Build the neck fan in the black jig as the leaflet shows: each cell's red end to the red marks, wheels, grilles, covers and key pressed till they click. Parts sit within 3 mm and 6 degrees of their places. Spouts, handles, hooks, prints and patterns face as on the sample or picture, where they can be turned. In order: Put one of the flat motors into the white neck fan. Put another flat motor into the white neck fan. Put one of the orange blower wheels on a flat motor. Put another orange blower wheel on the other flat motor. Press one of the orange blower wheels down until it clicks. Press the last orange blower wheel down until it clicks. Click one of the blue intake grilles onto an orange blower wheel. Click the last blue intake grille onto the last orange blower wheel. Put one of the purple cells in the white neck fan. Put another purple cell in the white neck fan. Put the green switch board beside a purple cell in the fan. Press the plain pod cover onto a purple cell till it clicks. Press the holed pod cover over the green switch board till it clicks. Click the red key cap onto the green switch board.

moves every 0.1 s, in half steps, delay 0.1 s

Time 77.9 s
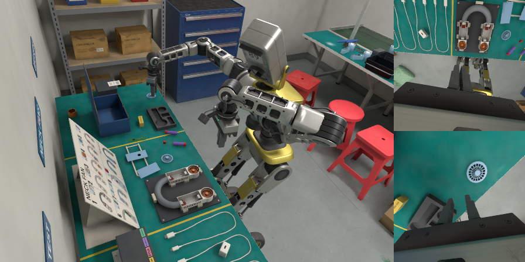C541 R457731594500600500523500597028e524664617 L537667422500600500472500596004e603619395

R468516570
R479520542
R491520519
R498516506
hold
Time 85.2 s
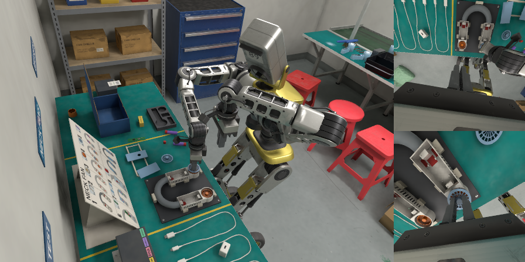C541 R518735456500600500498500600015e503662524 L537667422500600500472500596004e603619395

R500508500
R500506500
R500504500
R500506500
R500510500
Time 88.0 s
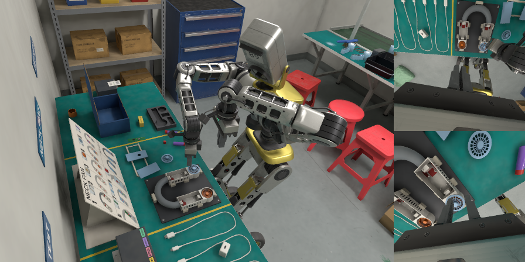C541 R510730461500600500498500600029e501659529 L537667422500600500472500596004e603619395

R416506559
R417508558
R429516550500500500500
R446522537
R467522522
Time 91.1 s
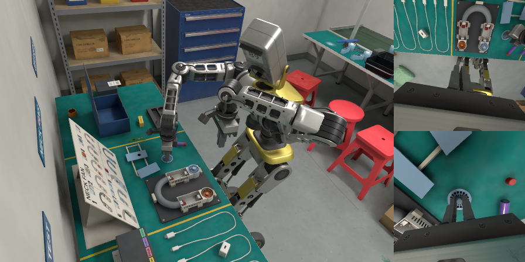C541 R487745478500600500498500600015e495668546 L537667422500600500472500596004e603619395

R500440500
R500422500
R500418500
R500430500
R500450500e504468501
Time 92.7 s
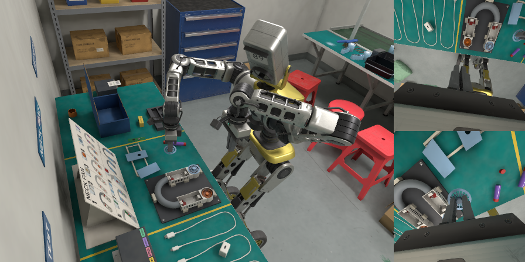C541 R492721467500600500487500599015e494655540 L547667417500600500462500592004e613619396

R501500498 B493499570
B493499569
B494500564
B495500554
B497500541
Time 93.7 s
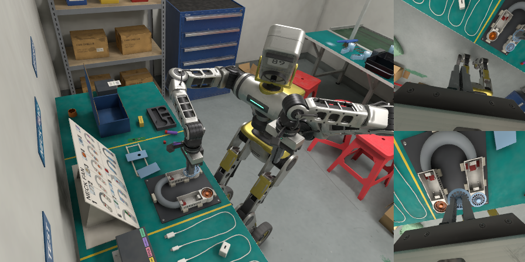C541 R513721439500600500457500591015e493655507 L581667408500600500435500576004e653619409

hold
R519508487
R539516473
R561526458
R572532449
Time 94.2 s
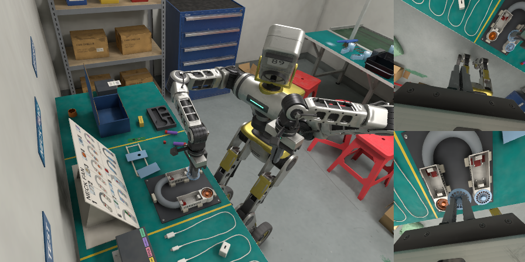C541 R518724435500600500458500591015e495656504 L581667408500600500435500576004e653619409

R571536453
R556536464500500500500
R533532478
R515526489
R504516495
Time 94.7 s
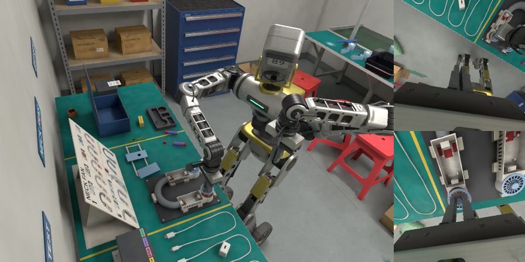C541 R532732425500600500458500591015e505662491 L581667408500600500435500576004e653619409

R500508500
hold
hold
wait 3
R500504500
R502508501
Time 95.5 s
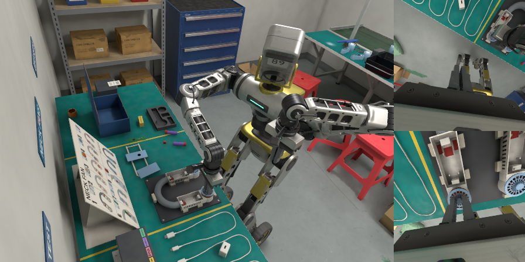C541 R533734425500600500458500591015e506663490 L581667408500600500435500576004e653619409

R502510501
R500508500
R500506500
R500506500
R500506500
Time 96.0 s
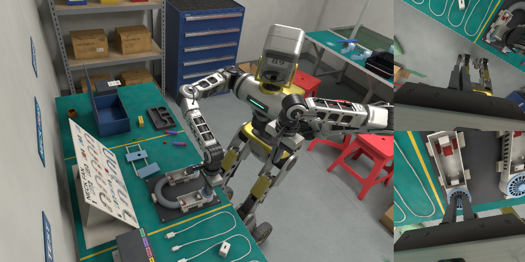C541 R533736425500600500458500591015e506664490 L581667408500600500435500576004e653619409

R500508500
R500514500
R500520500
R500526500
R500532500
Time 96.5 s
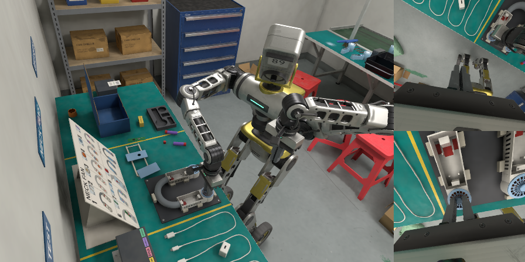C541 R533737425500600500458500591015e506665490 L581666408500600500435500576004e653619409

hold
hold
hold
R500514500
R500502500501500498510
R501498498
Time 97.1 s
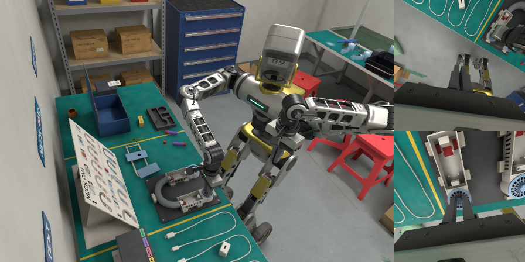C541 R533737425500600500458500591015e506665490 L581667408500600500435500576004e653619409

hold
hold
hold
hold
R500496500
R499482502
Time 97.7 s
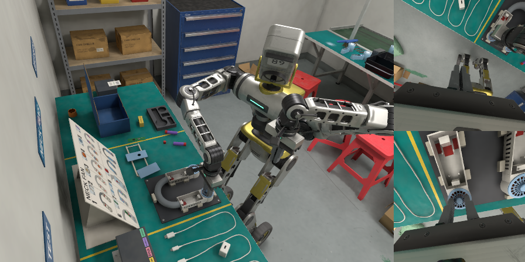C541 R533737425500600500458500591025e506665490 L581666408500600500435500576004e653619409

R498470506
R488466532500504500500
R476470561500510500508
R464484583500514500500e444470573
R459496595500516500500e444474581
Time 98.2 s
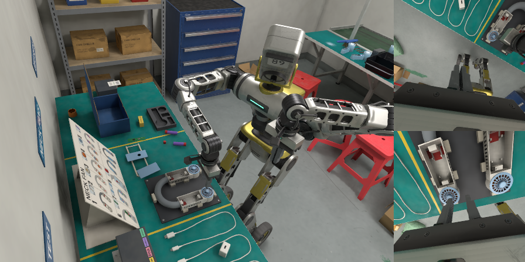C541 R529729434500600500462500592033e501660496 L581667408500600500435500576004e653619409

R458502599500518500500
R458502599501520498500
R458504599503522500500
R459504598502522501500
R459504598500520500500
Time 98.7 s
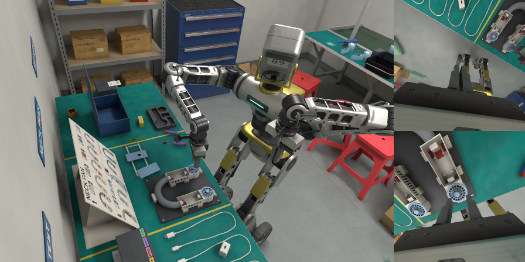C541 R518730460500600500479500598033e487656520 L581667408500600500435500576004e653619409

R458502599501520498500
R458502599503520500500e489500610
R459504598502518501500e497502612
R459504595500516500500e507504613
R461504593501512498500
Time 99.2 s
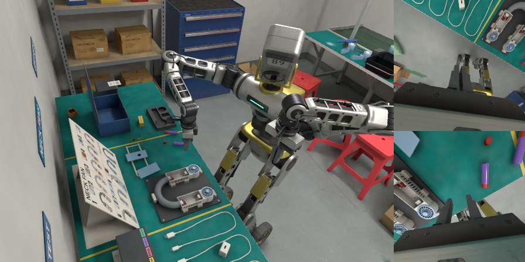C541 R507731486500600499497501600033e483656549 L581667408500600500435500576004e653619409

R467510580502508501500
R474518563
R484522536
R493522517
R499514504
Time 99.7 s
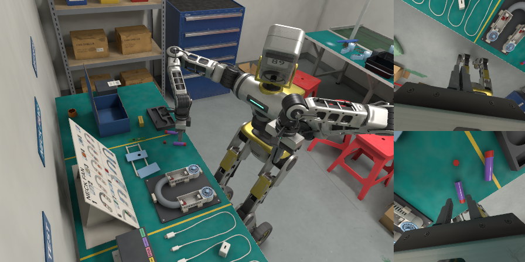C541 R500734503500600500502500600033e487660571 L581666408500600500435500576004e653619409

R499508502
hold
hold
hold
R501524498501500498500
R501546498
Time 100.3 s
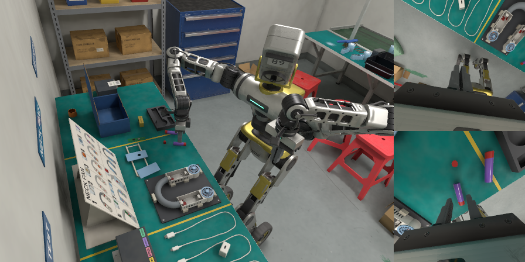C541 R500736503500600500502500600033e487661571 L581667408500600500435500576004e653619409

R502544501
R500526500
R500514500
R500508500
R500506500
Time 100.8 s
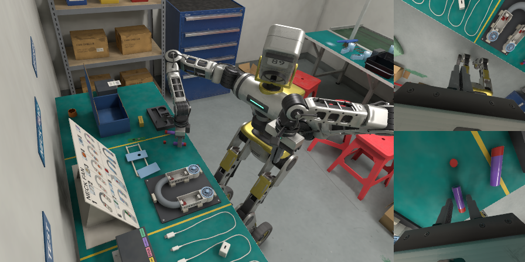C541 R500745503500600501502499600033e486664569 L581667408500600500435500576004e653619409

hold
hold
R500500500500500500477
hold
hold
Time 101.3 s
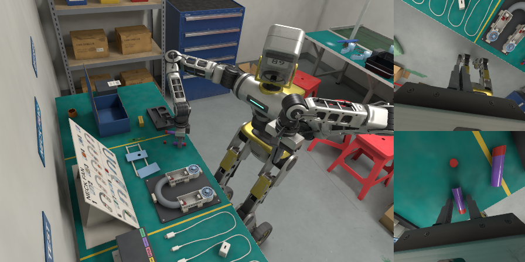C541 R500745503500600500502500600028e486664568 L581667408500600500435500576004e653619409

hold
hold
R500500500500500500493
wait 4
R500484500
R500466497500504500500
R502444483500524500500e500474494
R506432466500548500500e495466472
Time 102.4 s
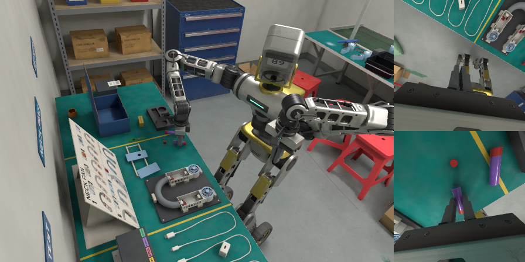C541 R500742503500600500503500600017e486663569 L581667408500600500435500576004e653619409

R511444443500564500500e488468447
R514464427500572500500e484476427
R513482421500574500500e486482416
R512494423500576500500e490490417
R512500426500576500500e496492419
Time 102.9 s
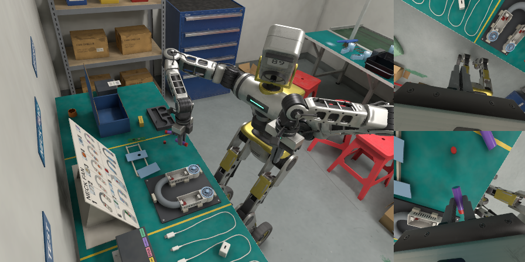C541 R503730488500600501556499583017e484656554 L581666408500600500435500576004e653619409

R512500428500576500500
R514500430499574502500
R513500431499574502500
R511500433499574502500
R510498431500576500500
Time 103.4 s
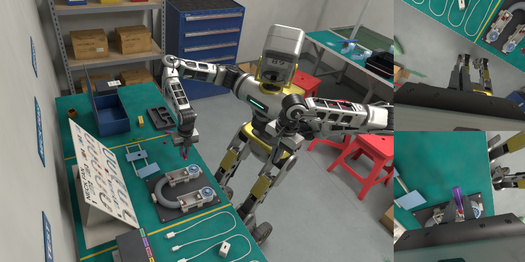C541 R506730468500600501596500529017e484655534 L581667408500600500435500576004e653619409

R513500431500576500500e518494434
R514500430500574500500
R512500428499574502500
R512500426499574502500
R513500421499576502500
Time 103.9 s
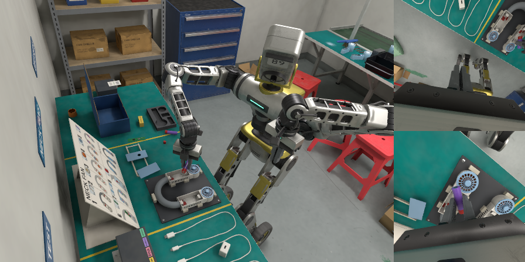C541 R510730450500600501592500461017e489655516 L581667408500600500435500576004e653619409

R516500415500574500500
R517500408500572500500
R517502405499564502500
R513508416499538502500
R511518433497514500500
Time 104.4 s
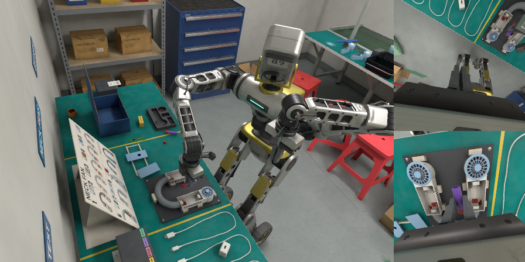C541 R514730427501600501549501413017e501658495 L581667408500600500435500576004e653619409

R506522460
R502520483
R498514496
R498508499
hold
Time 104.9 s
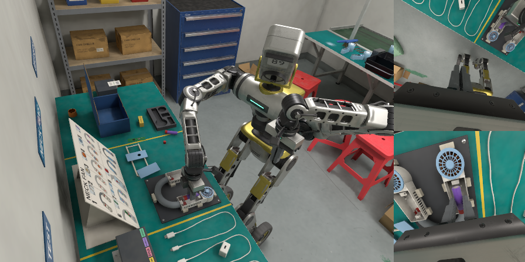C541 R516735417501600500543500410017e509664487 L581667408500600500435500576004e653619409

hold
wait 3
R499510502502500501500
R497518503502498501500
R499524502
R499522502
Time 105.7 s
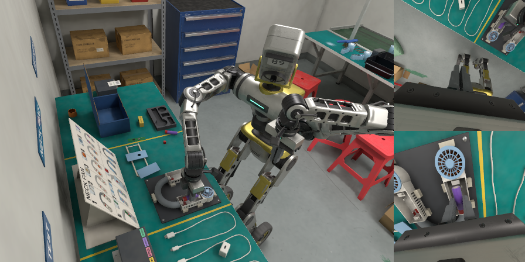C541 R515737417500600500544500410017e509665487 L581667408500600500435500576004e653619409

R500518500
R500514500
R500520500
R500522500
R502522501
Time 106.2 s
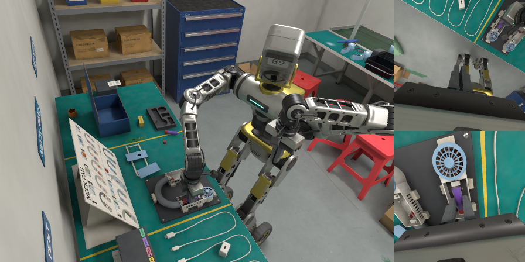C541 R515740417500600500544500410017e510667487 L581667408500600500435500576004e653619409

R502524501
R502526501
R502526501
R500522503
hold
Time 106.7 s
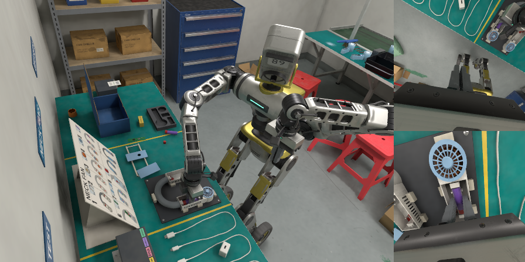C541 R515743417500600500544500410017e510669486 L581666408500600500435500576004e653619409

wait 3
R500510503
R500500503503500500510
R502498501503500500504
hold
R502496501
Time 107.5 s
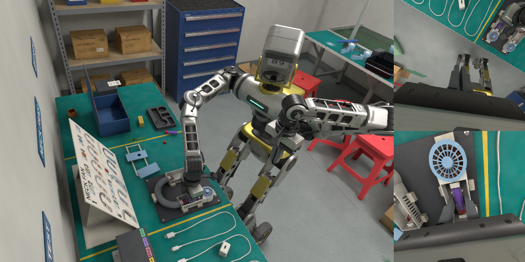C541 R515743417500600501544501410023e510669486 L581667408500600500435500576004e653619409

R500496500
R500486500
R500474500
R500460500
R498454506500496500500
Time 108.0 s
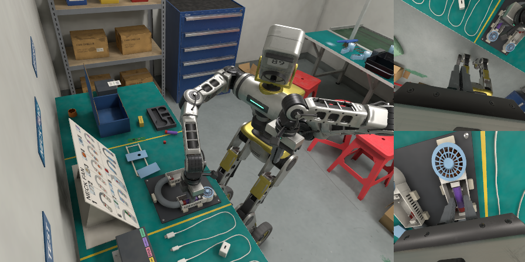C541 R515740417500600501544501410021e510667486 L581666408500600500435500576004e653619409

R490456539500476500500
R481466574500454500511
R475480595500438500500e431462581
R474494602501430498500
R475502601501426498500
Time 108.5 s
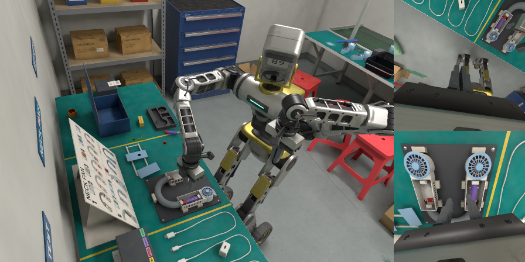C541 R512730430499600500568501427032e499658499 L581666408500600500435500576004e653619409

R475502595501424498500
R478502592501424498500
R477502589501424498500
R477502586501424498500
R477500584501426498500
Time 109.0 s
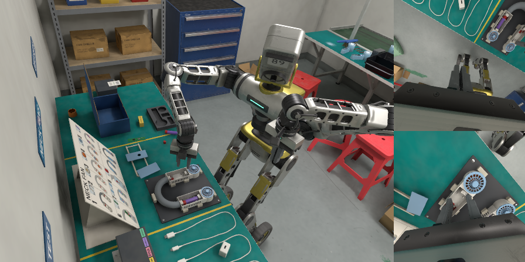C541 R505730455500600500599500487032e486656522 L581667408500600500435500576004e653619409

R478500582502426501500e485496583
R480500583502424501500e491496583
R478500585501424498500e496502587
R477500586501424498500e500508594
R477500589500424500500e508508597
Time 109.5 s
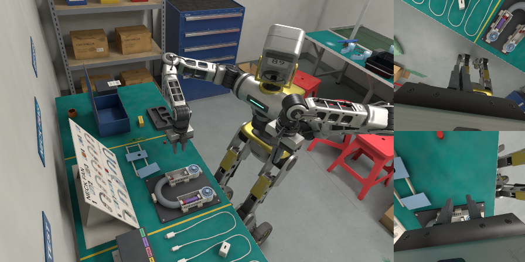C541 R500730478500600500585500553032e483656545 L581667408500600500435500576004e653619409

R478502592501424498500
R475502598501426498500
R474502602502428501500
R474500605502438501500
R475502601501450498500
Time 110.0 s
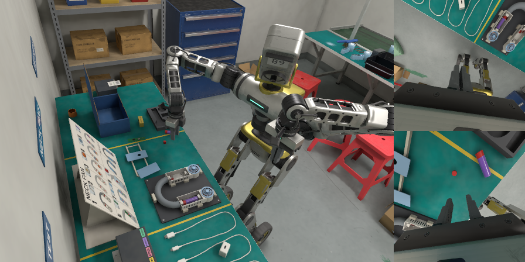C541 R493730503500600500532500595032e488660573 L581667408500600500435500576004e653619409

R477510586501470498500
R483516568
R490520542
R495520517
R496514505
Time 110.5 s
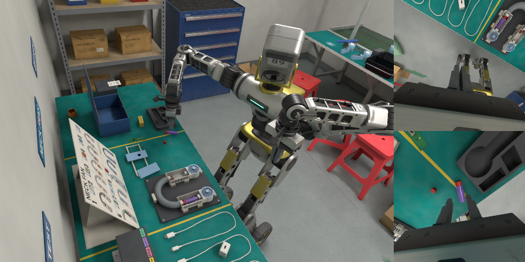C541 R488733523500600500509500600032e500667593 L581667408500600500435500576004e653619409

R499508502
hold
hold
hold
R500508500
R501516498499500502500
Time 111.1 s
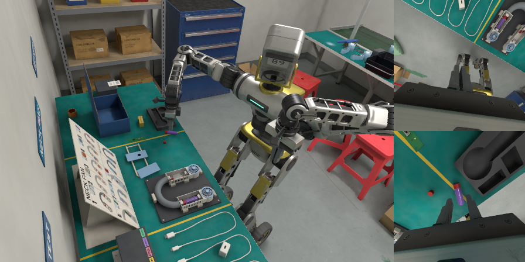C541 R488735524500600501509499600032e500667594 L581667408500600500435500576004e653619409

R501530498
R503540500
R502536501
R500524500
R498514499
